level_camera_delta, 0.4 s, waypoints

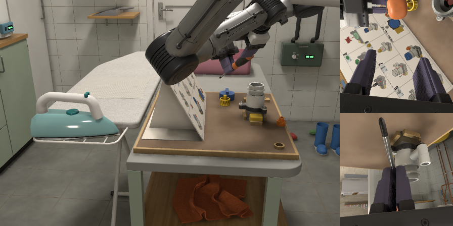R 213 355 1296, 27 83 -49, 86 2 51, 5. L 229 238 1139, -22 72 66, 23 70 -68, 54. Base. Camera 523, -1 38 93, 100 1 0

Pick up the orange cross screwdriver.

R482491450486523492495 L500500500500500500500 B500500500
